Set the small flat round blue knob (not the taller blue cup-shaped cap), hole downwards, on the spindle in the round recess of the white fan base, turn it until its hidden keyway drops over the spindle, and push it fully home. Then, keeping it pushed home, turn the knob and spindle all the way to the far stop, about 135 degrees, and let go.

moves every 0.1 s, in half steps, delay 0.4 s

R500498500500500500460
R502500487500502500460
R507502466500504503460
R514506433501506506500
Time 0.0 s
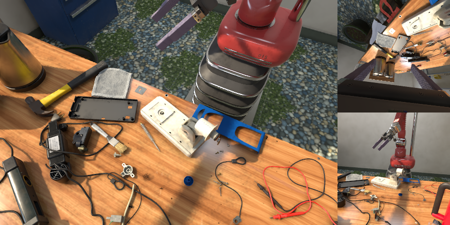C558 R490595377428568486515495401128

R521508402501510508500
R525514380501512508460
R528518372501512508460
R526520371500512510460
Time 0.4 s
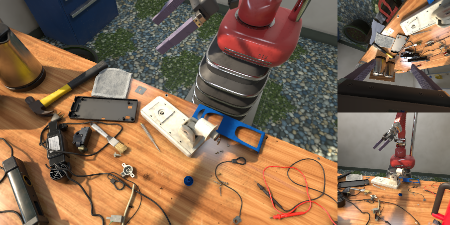C558 R491596373427567488513496401127

R529522371502514511465
R529526371502514511500
R531530372502512511500
R531532379500512510500
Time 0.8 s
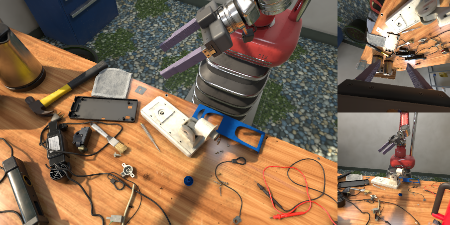C558 R496599348422562495504498400091

R530536386500512510500
R528540392500512510500
R528546399501510508500
R530546408501510508500
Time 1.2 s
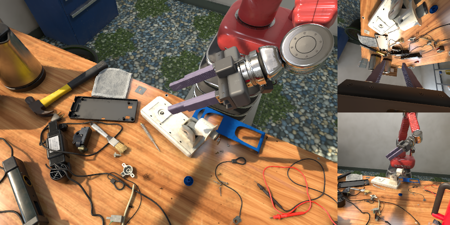C558 R502605322417556505494500400060

R526550423500508507500
R526556433500508507500
R523558440500506507500
R527572453500506507500
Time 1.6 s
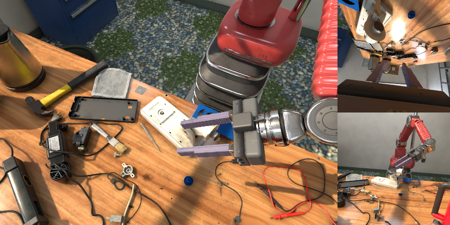C558 R508614301415551513485501401060

R526582467500506507500
R527592480501504506500
R525592496499502504500
R519582511
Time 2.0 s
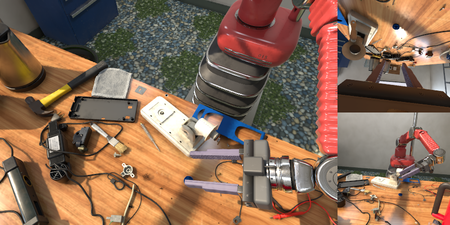C558 R514627287414547519479501402060

R511558515499502502500
R506534512
R503514507500500500500
R502502504
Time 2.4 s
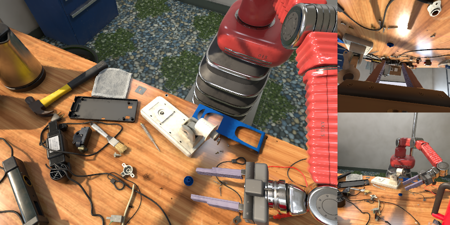C558 R519646284413544522475500403060

hold
hold
hold
hold
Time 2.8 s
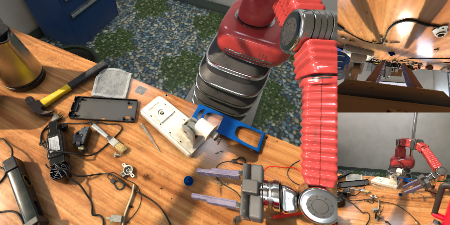C558 R520653286413544522475500403060

R500494500
hold
hold
hold
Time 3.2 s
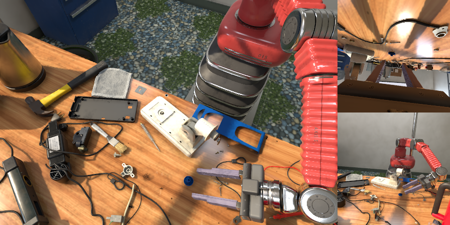C558 R521653286413544522475500403060

R496512512500496500490
R494528523500492500500
R489532522501492498500
R488526513
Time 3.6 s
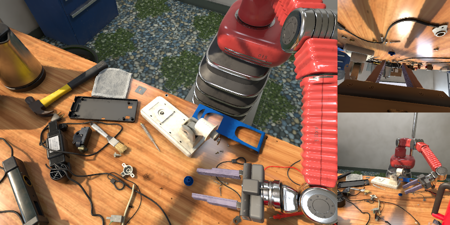C558 R521652286413544522475500403060

R490514507
hold
hold
hold
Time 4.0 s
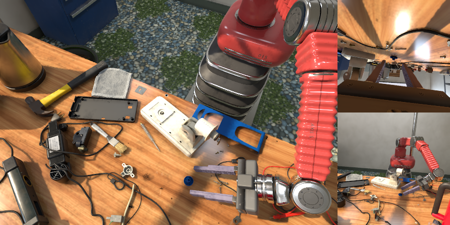C558 R519658290412544519479500402058

hold
hold
R500498500500500500490
R497502500
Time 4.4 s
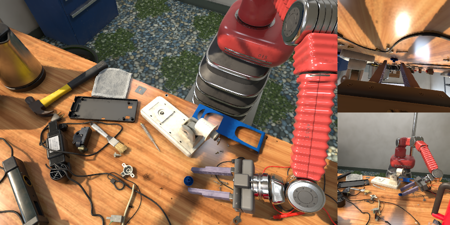C558 R518659290412544519479500402050

R493506503
R492508501
R492506501
R493506503
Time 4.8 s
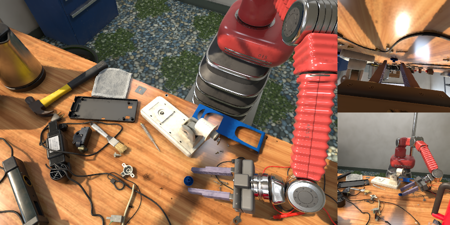C558 R518659290412544519479500402050

R493506503
R493508503
R493506503
R500498500
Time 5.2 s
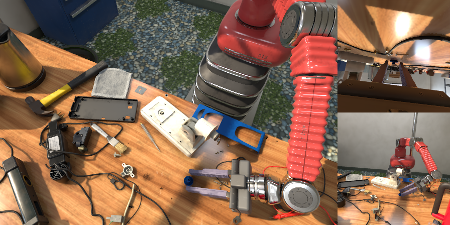C558 R516661290412544519479500402040

hold
hold
hold
hold
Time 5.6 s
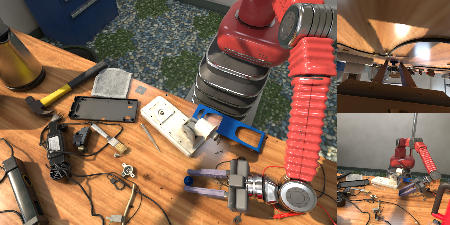C558 R516662291412544519479501402040

hold
R500498503500500500480
hold
R502496501
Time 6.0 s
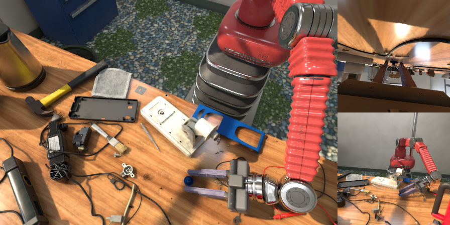C558 R516662291412544519479501402040

hold
hold
hold
hold
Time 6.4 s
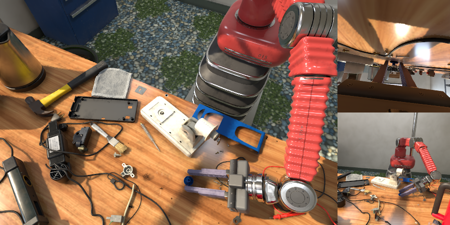C558 R516662291412544519479501402037

hold
hold
hold
R498484499496500492500
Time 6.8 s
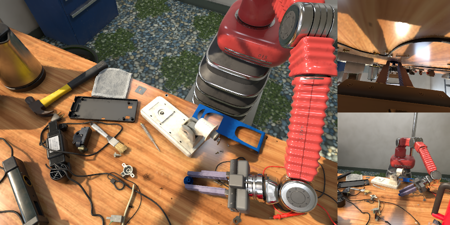C558 R516662291412544519479501402028

R495470496488502482500
R485462489481506464500
R477468484475510450500
R477476484472512440500
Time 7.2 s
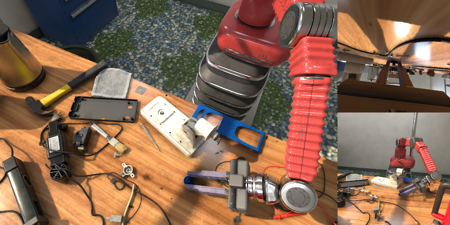C558 R516662291412544519479501402028

R487486488468510438500
R494494495468510438500
R499496502467510437500
R500500503468512435500
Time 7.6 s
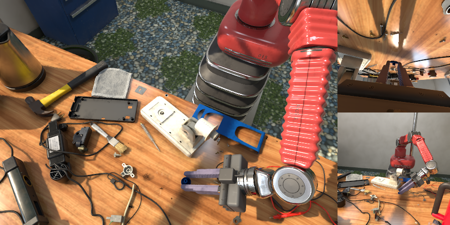C558 R512656288429568515473493404028

R503500502468512435500
R505502504468510435500
R505502506467510437500
R505504506467510437500
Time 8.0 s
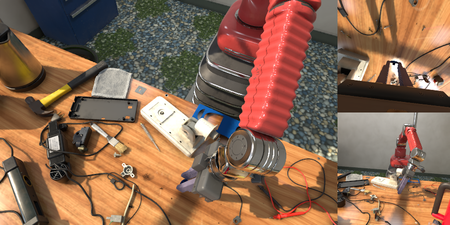C558 R511655287465594500461486409028

R506508505470510436500
R508512503468510435500
R510514503468510438500
R509518504469510443500
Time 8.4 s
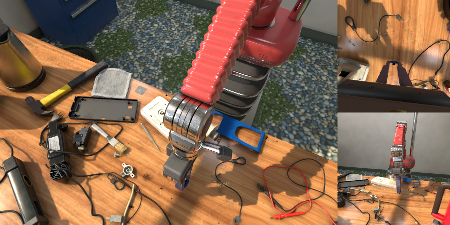C558 R512656288508597479448486416028

R508520503475508452500
R503522502481506464500
R504518501489504477500
R503510502495502489500
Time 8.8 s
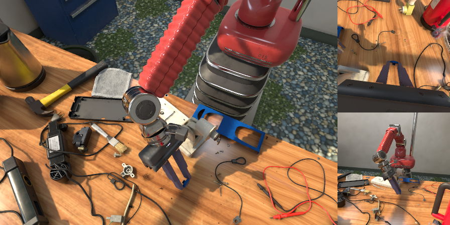C558 R513658288544579457437494423028

R502502501
hold
hold
hold
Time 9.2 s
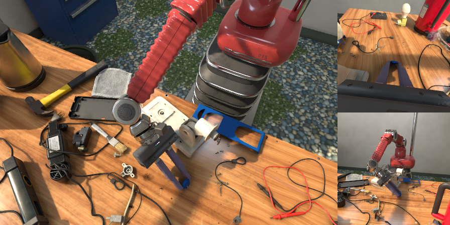C558 R514662288558562447433499426028

hold
R502500501
hold
hold
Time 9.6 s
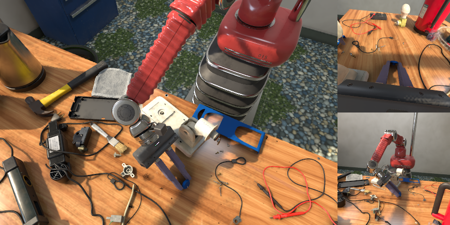C558 R514663288558562447433500426028

R502500501500500500510
R502500501500500500508
hold
hold
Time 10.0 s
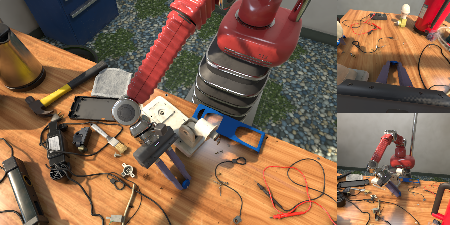C558 R514663288558562447433500426028

R503500502500498500508
hold
hold
R502500501
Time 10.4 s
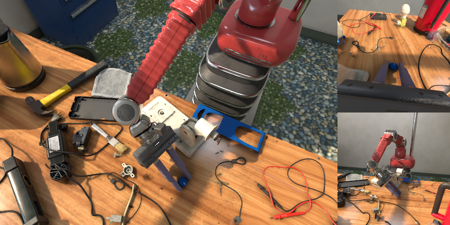C558 R514663288558562447432499426036

hold
hold
R503496502503500502508
R502492501509500509500
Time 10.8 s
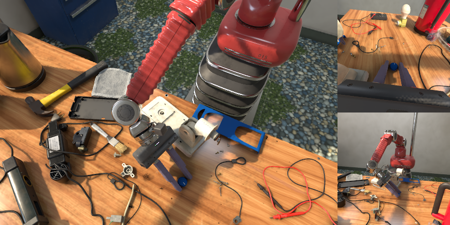C558 R514663288558561447433499426042

R500486503518500520500
R496480505527500532500
R495480506533500536500
R491486509535500537500
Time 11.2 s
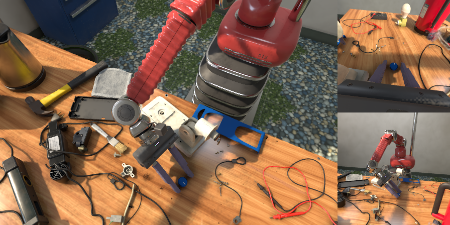C558 R514663288558563448433500426052

R490490507531502535500
R493492507523500526500
R495496504514500518500
hold
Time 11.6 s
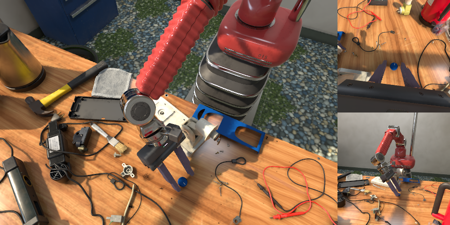C558 R513660289542582462433500426052

hold
hold
R503498500509500511492
R503500500522500524500
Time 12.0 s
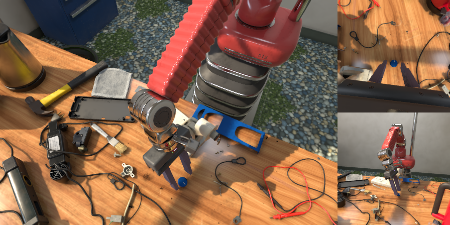C558 R512659290528593474433499426052

R505504496531500535500
R501512498535500537500
R501514498525500530500
R500514500514500518460
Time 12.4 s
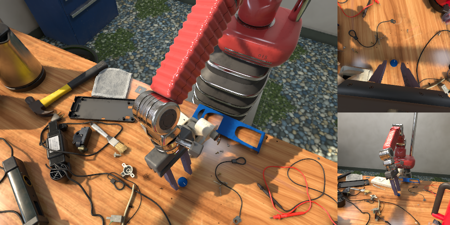C558 R512659290523595478433499426052

R499508502505500506460
R500502500502500501465
hold
hold
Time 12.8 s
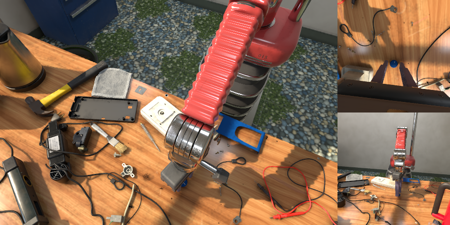C558 R512662290501600498433499426039

hold
R498480503498502499500
R493462507492502497500
R474444518480504490500
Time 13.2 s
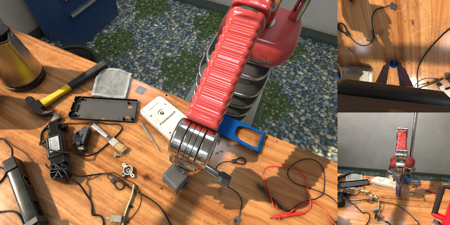C558 R512663290500600499433500426028

R458442531466506483500
R444448541456510476500
R439460547453510476500
R435472559456512478500
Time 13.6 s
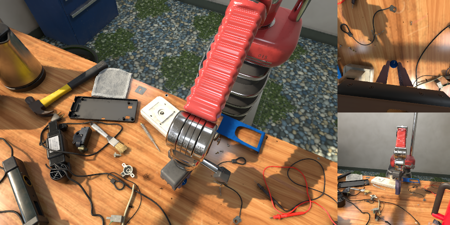C558 R511658290501600496432498426028

R437476573461514482500
R447484590472514487500
R462490601489512495500
R484502607512512504500
